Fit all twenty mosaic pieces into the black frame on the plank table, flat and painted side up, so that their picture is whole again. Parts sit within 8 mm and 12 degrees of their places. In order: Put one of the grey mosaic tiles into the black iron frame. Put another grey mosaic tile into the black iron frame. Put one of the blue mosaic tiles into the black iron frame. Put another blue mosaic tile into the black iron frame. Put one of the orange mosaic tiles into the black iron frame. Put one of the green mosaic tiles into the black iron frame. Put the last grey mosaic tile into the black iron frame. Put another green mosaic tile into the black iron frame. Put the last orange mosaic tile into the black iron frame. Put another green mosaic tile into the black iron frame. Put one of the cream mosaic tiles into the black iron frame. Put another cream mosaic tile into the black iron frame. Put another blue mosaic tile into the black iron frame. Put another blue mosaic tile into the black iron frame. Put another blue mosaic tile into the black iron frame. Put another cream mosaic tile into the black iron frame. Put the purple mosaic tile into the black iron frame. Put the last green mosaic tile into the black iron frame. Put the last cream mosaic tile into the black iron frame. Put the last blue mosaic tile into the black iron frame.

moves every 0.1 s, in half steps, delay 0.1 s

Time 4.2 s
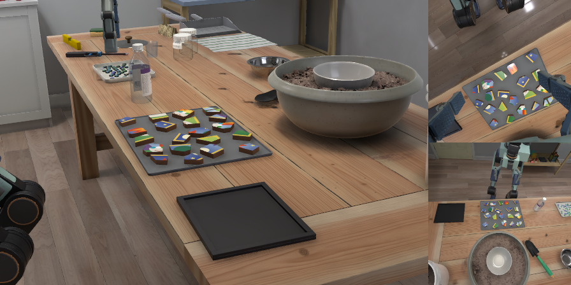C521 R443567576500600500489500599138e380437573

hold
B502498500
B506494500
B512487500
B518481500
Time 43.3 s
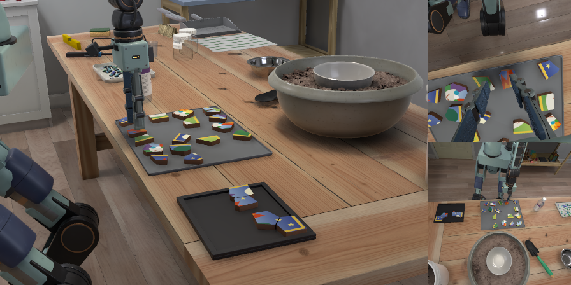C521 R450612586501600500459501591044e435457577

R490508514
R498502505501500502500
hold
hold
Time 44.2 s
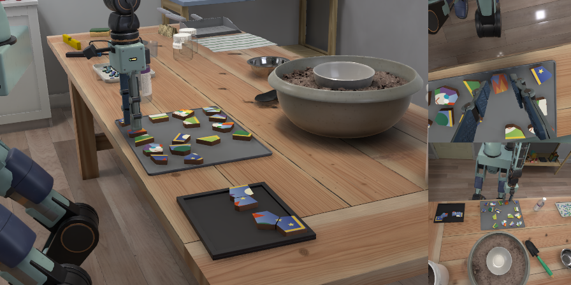C521 R448615588500600500458500591044e436459579

R500514500500500500483
hold
R500502500
hold
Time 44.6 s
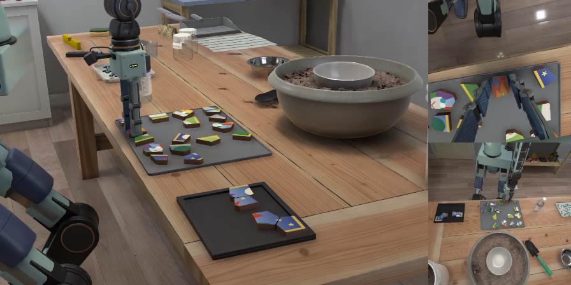C521 R448617588500600500458500591034e437461580

R500498500
R500486500
R502472499500500500492
R506472492500508500500
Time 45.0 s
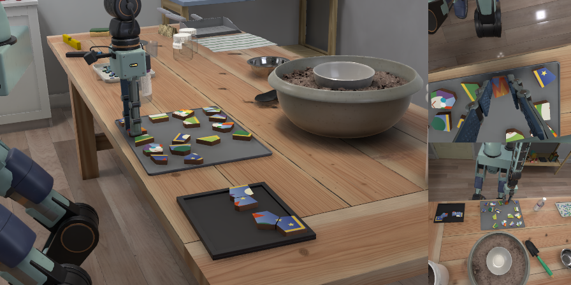C521 R448616588500600500458500591034e436459578

R512478481500518500500
R525482463500532500500
R536484447500546500500
R544484431500558500500
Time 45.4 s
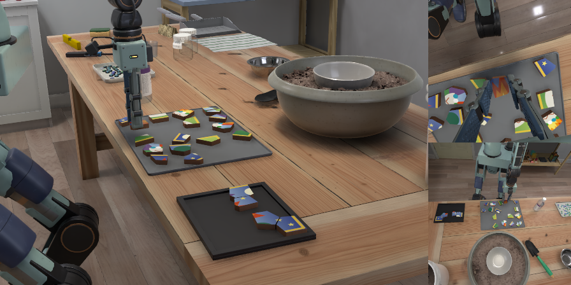C521 R452611582500600500475500597034e437455572

R549486423500566500500
R550488421500570500500
R553490422499570498500
R551492422499568498500
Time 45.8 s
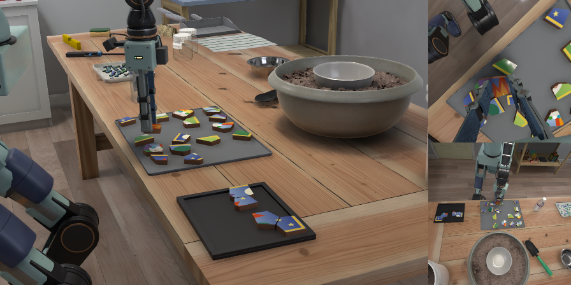C521 R463608565500600501525500597034e441453560

R552494420500568500500
R552494420500570500500
R551496422497568499500
R551498422497568499500
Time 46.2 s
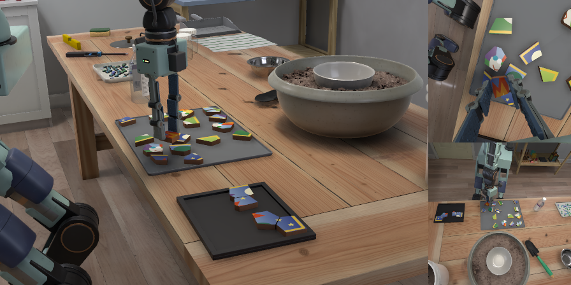C521 R474606548500600501570499571034e446454553

R552498420499568498500
R552498420499570498500
R550500421499570498500
R553500422499570498500
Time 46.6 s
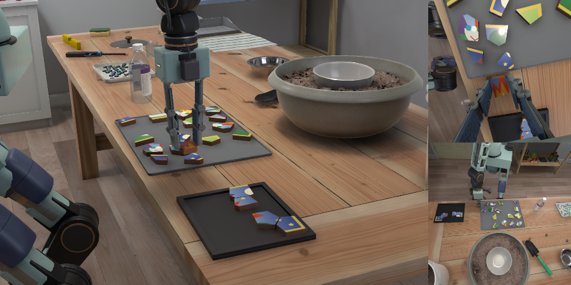C521 R486606531500600500597500526034e451459549

R553502422500568500500
R552504420500568500500
R551504422497568499500
R552504420497570499500
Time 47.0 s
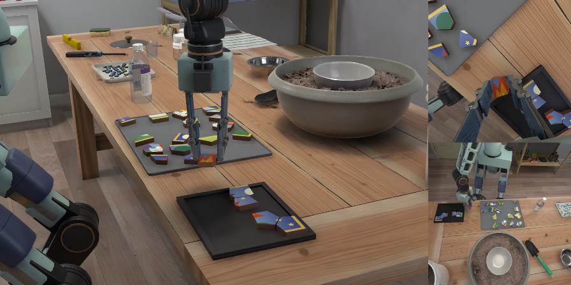C521 R497607514500600501597500474034e458467546

R551508422499568498500
R551510422499568498500
R551512422499568498500
R544514433499560498500
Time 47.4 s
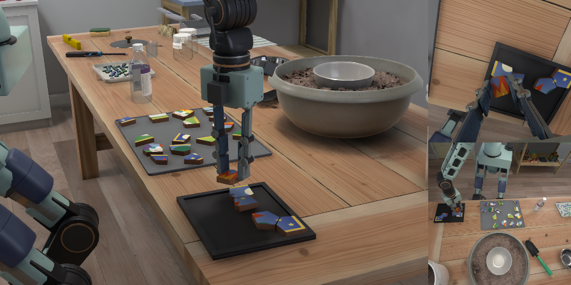C521 R508608497499600500571501429034e466479542

R538516444499550498500
R526514461499534498500
R515514476499522498500
R507508489e506516500
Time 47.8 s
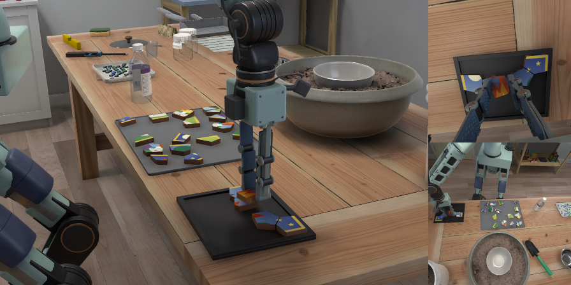C521 R515612486500600501544501410034e470488537

hold
R501500502
hold
hold
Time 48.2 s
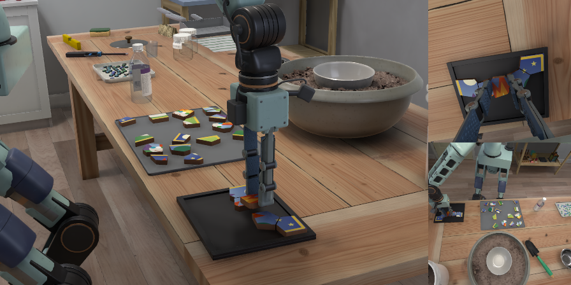C521 R516612485500600500542500409034e471489538

hold
R500502500500502500500
R499504503
R499506503500502500500
R501508502
R500510500
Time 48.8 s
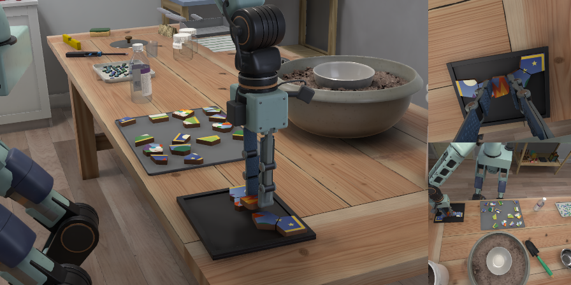C521 R516613485500600500540500408034e471489538

R500508500
R500508500
R500508500
R500506500
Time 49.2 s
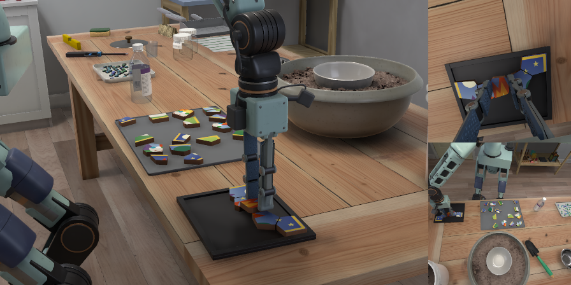C521 R516615485500600500540500408034e471491537

hold
hold
R500500500500500500517
hold
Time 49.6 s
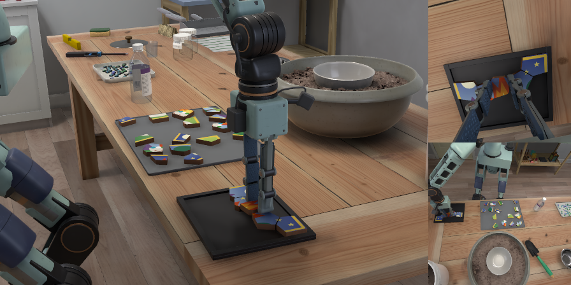C521 R516616485500600500540500408034e471491537

hold
hold
hold
R500488500
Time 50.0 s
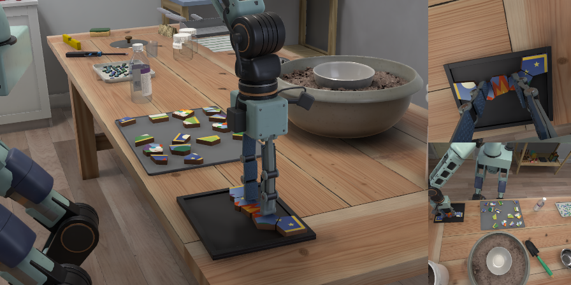C521 R516616485500600500540500408051e471491537

R498476501500498500500
R496476508500492500500
R491484516501484502500
R481488530501470502500
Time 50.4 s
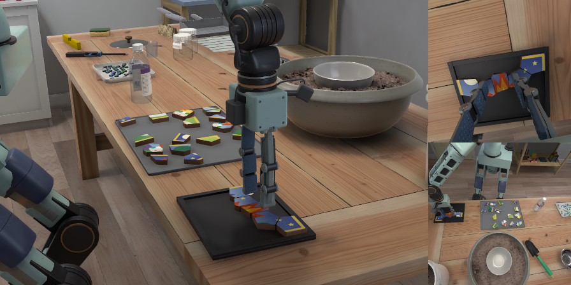C521 R515612487501600500544500410051e470487539

R470486542500454500500
R464486553500442500500
R458488562500434500500
R457492564501432502500
